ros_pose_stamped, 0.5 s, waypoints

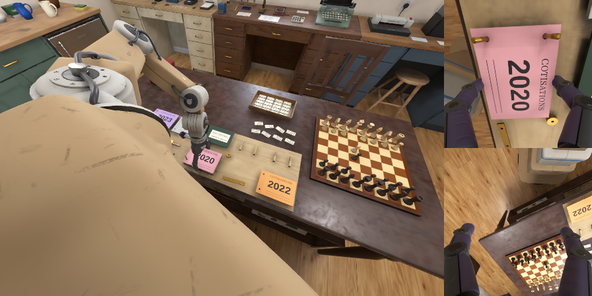R 325 -248 351, 0 0 -100, 0 100 0, 126, tips 0 -74 146, 0 74 147. L 207 385 36, 0 0 -100, 87 49 0, 99, tips 0 58 146, 0 -57 147. Base. Head 52 56. Camera 62 57 634, 34 44 -83, 79 -62 0
right_pose: {position: {x: 0.3252, y: -0.2476, z: 0.3511}, orientation: {x: 0.000, y: -1.000, z: 0.000, w: 0.001}}
right_gripper: {position: 0.1261}
right_thumb: {thumb_x: 0.0000, thumb_y: -0.0744, thumb_z: 0.1461}
right_index: {index_x: 0.0000, index_y: 0.0737, index_z: 0.1467}
left_pose: {position: {x: 0.2065, y: 0.3849, z: 0.0363}, orientation: {x: 0.506, y: 0.862, z: 0.002, w: 0.000}}
left_gripper: {position: 0.0989}
left_thumb: {thumb_x: 0.0000, thumb_y: 0.0582, thumb_z: 0.1464}
left_index: {index_x: 0.0000, index_y: -0.0573, index_z: 0.1474}
base: {forward: 0.0000, left: 0.0000, turn_left: 0.000}
head: {pan: 0.908, tilt: 0.979}

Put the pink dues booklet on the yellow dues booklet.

right_pose: {position: {x: 0.3251, y: -0.2476, z: 0.3511}, orientation: {x: -0.001, y: -1.000, z: 0.000, w: 0.001}}
left_pose: {position: {x: 0.2070, y: 0.3850, z: 0.0361}, orientation: {x: 0.506, y: 0.862, z: 0.003, w: 0.001}}
left_gripper: {position: 0.1191}
left_thumb: {thumb_x: 0.0000, thumb_y: 0.0681, thumb_z: 0.1464}
left_index: {index_x: 0.0000, index_y: -0.0678, index_z: 0.1473}
base: {forward: 0.0004, left: -0.0004, turn_left: 0.000}
head: {pan: 0.906, tilt: 0.979}
